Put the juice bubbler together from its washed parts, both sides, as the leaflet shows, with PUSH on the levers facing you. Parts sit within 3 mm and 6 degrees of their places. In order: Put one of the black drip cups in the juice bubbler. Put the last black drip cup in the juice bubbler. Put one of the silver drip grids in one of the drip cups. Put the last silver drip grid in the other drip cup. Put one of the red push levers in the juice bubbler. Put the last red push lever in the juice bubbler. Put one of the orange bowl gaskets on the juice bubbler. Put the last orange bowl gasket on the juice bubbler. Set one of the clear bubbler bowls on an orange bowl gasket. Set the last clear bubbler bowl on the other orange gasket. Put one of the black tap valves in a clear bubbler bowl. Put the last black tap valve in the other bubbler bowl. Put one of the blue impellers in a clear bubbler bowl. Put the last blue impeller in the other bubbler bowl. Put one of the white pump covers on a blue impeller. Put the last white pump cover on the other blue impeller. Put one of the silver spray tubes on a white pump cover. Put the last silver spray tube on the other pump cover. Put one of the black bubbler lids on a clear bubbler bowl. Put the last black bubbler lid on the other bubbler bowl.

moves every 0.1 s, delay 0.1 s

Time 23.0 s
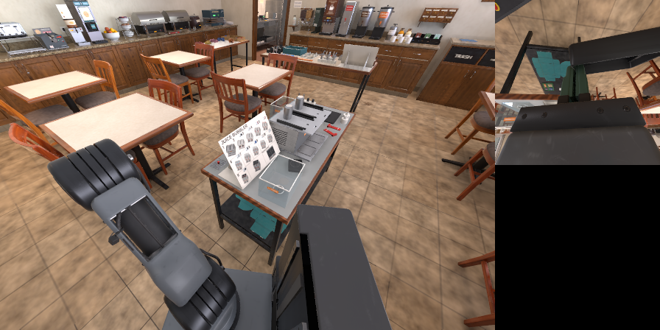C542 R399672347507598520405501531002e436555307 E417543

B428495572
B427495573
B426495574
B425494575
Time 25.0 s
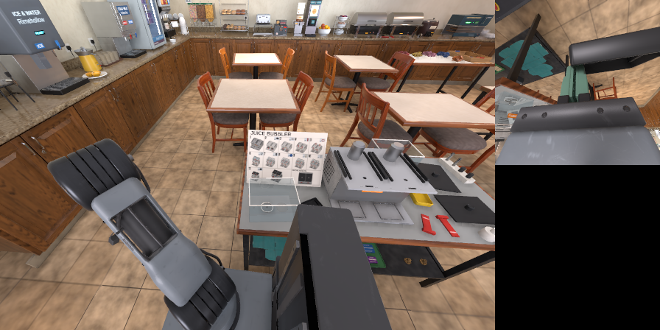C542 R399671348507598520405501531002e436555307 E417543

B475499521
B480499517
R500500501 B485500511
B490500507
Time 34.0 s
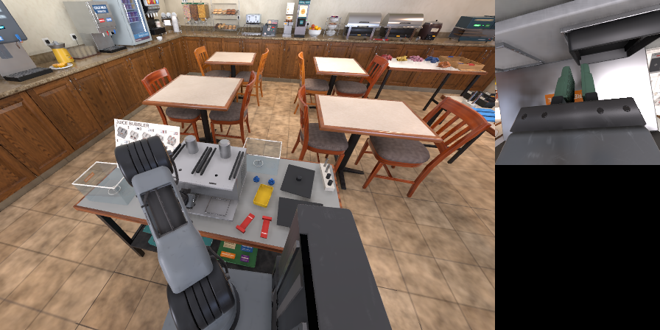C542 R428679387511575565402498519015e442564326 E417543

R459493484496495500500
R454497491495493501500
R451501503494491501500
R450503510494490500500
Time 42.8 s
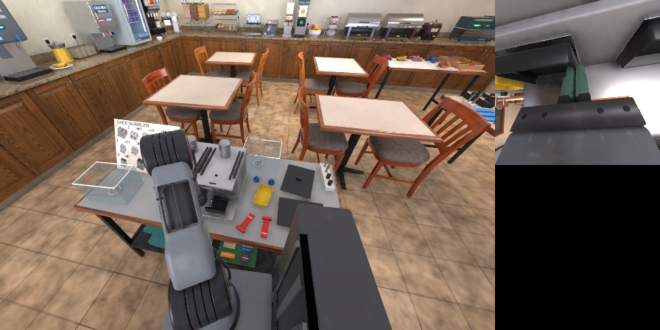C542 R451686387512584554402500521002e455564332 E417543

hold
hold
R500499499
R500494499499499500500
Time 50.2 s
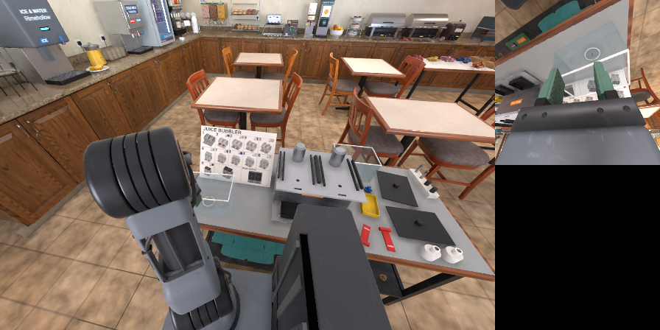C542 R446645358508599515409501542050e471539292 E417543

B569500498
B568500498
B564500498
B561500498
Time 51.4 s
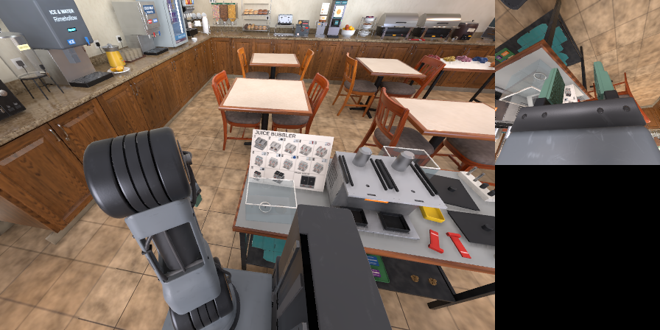C542 R446645358508599515409501542050e469539293 E417543

B523500499
B518500500
B513500500
B507500500
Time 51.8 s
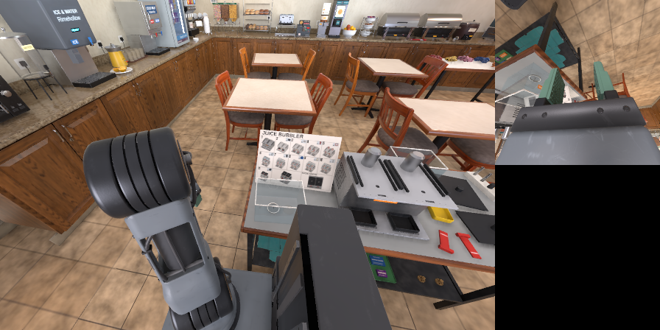C542 R446645358508599515409501542050e468539293 E417543

hold
hold
hold
hold
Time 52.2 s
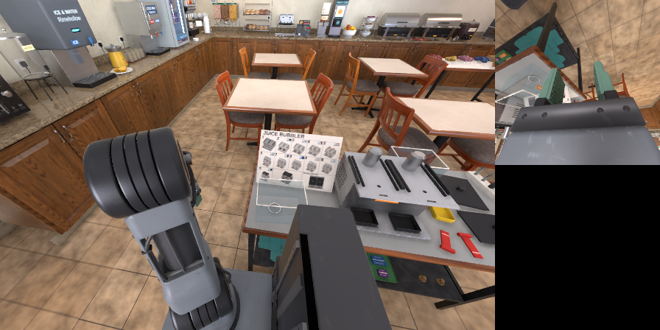C542 R446645358508599515409501542050e468539293 E417543

B501500499
B503500495
B505500488
B509500480
B513500473
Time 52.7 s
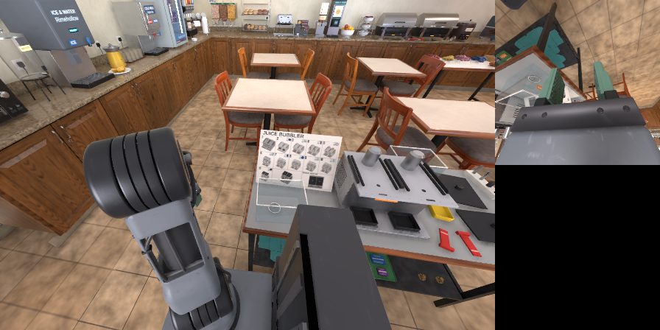C542 R446645358508599515409501542050e467539293 E417543

B516500467
B519499461
R501500500 B522499454
B525499449
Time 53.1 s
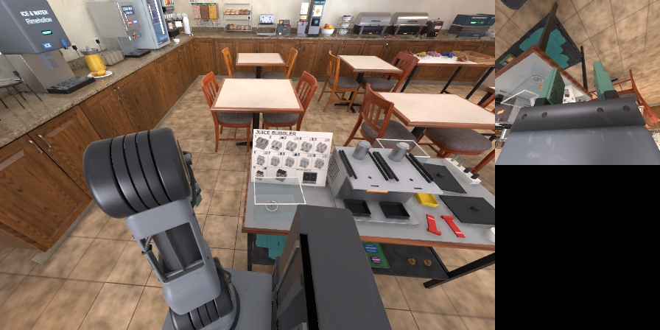C542 R446645358508599515409501542050e466539293 E417543

B528499445
B531498439
R500500501 B533498433
B535498429
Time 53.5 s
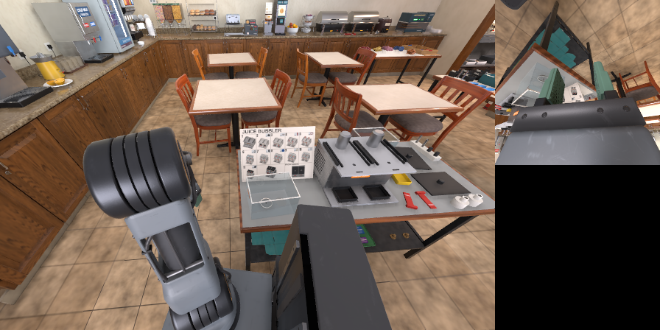C542 R446645358508599515409501542050e468539293 E417543

B537497426
B539497422
B540497421
B541497419
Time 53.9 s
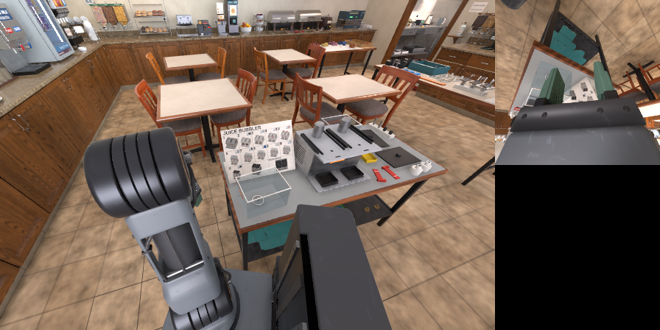C542 R446645358508599515409501542050e466539294 E417543

B541496417
B542496416
B543496417
B542496418
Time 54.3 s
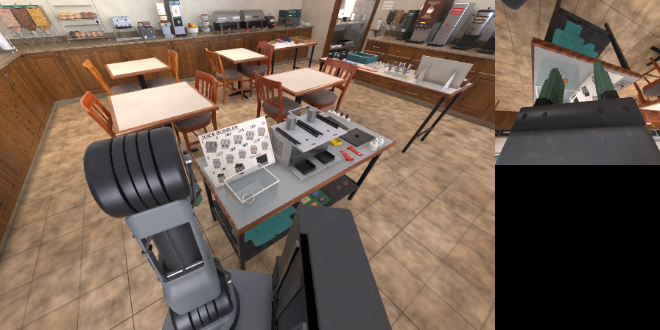C542 R446645358508599515409501542050e466539294 E417543

B542496417
B541496419
B541496421
B540497423
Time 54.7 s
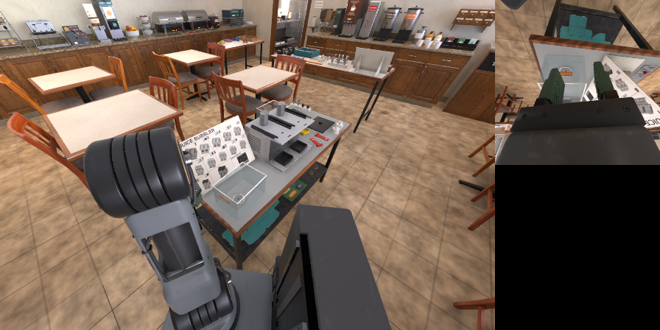C542 R446645358508599515409501542050e468539293 E417543

B538497427
B536497428
B534497432
B532497437
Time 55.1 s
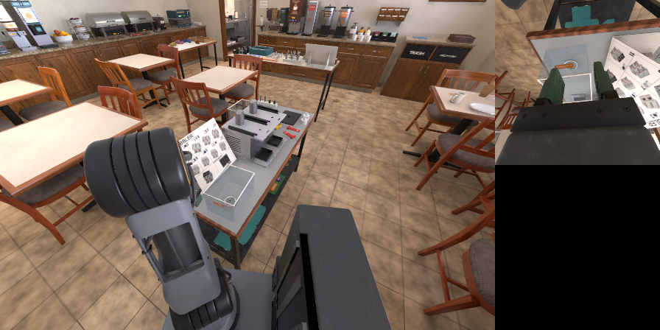C542 R446645358508599515409501542050e468539293 E417543

B530498442
R500500500 B527498447
B524498452
B521498458
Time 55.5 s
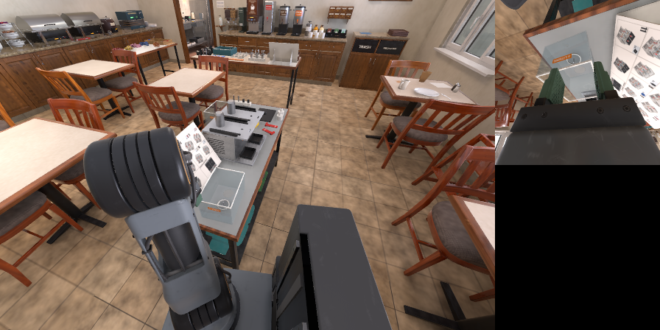C542 R446645358508599515409501542050e468539293 E417543

B519498465
B515499471
B512499478
B508499483
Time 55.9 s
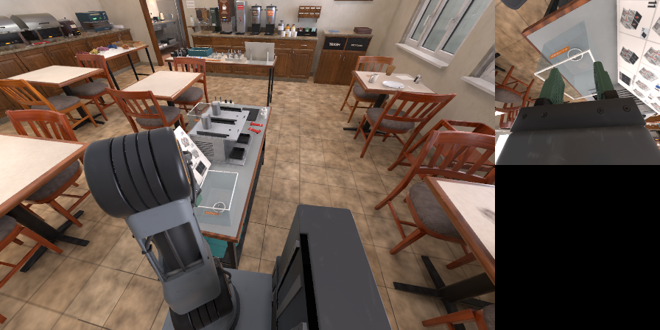C542 R446645358508599515409501542050e467539293 E417543

R499500499 B505499488
B503499494
B510499496
B525499495
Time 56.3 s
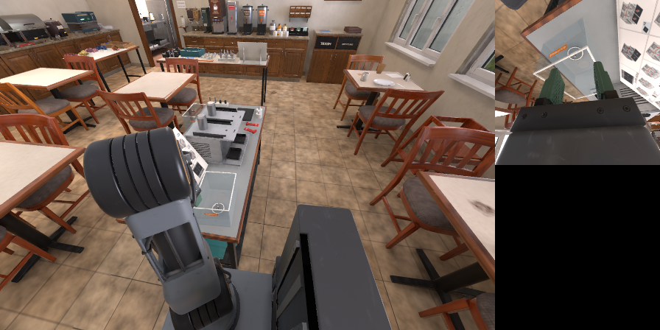C542 R446645358508599515409501542050e466539293 E417543

B540499497
B549499501
B552500501
B549500502
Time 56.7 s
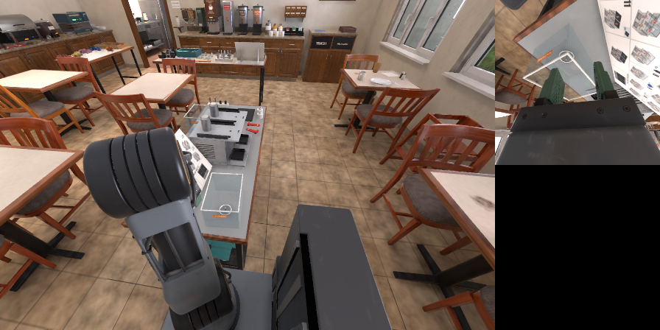C542 R446645358508599515409501542050e468539293 E417543

B539500502
B525500503
hold
hold
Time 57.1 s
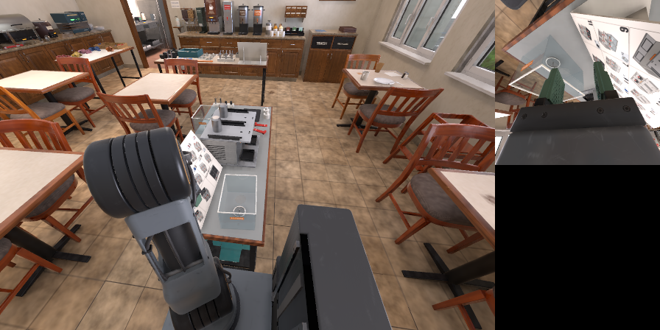C542 R446646358508599515409501542050e468539293 E417543

hold
hold
hold
hold
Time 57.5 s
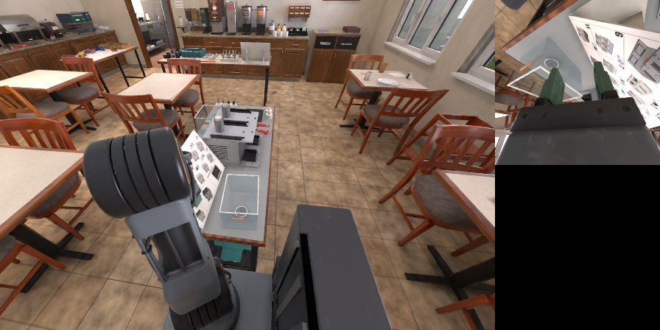C542 R446645358508599515409501542050e468539293 E417543

hold
hold
hold
R493486504502503499500
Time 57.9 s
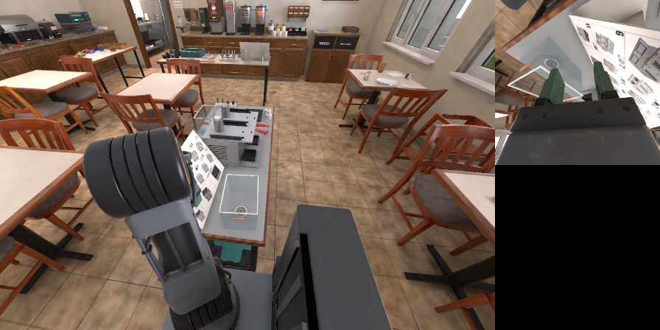C542 R446645358508599515409501542050e468539293 E417543

R485470509504506498500
R473461515506510497500
R463459520507513495500
R455462522508514494500
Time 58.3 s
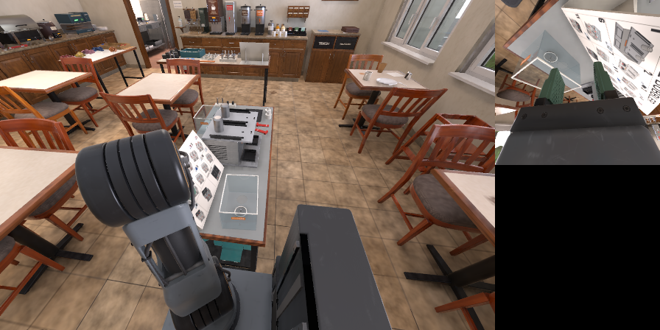C542 R437632363514597520415501552050e466539291 E417543

R450468522509514494500
R445481521508513493500
R441496520508513493500
R443516519508513493500
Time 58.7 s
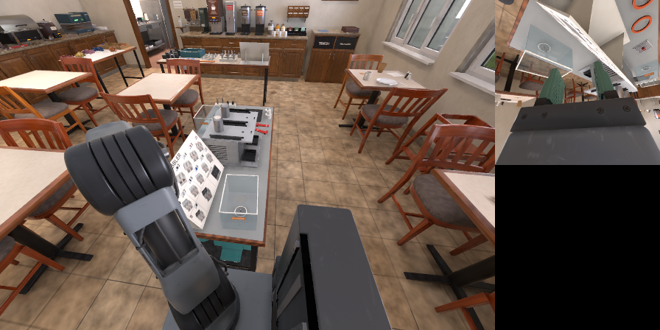C542 R412621373530591529429502570050e451545301 E417543

R451533517507512493500
R463549514506511493500
R475558511505510494500
R484563509504509495500
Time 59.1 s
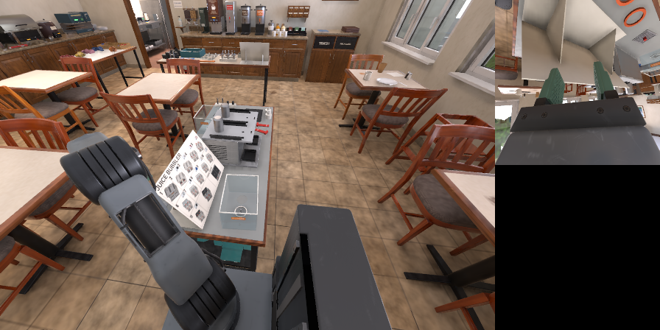C542 R396636378543585530441502581050e432562314 E417543

R489564508504508495480
R491565506503507495500
R492564505503507495500
R493560504503506496500
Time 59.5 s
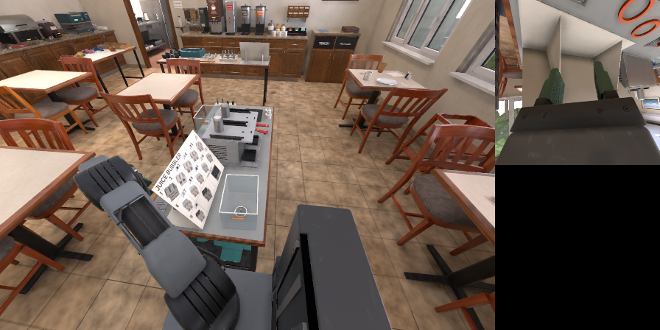C542 R391663381554579529451501587050e420583322 E417543

R495555503502504497500
R498542502
R500529501500501499500
R501515500
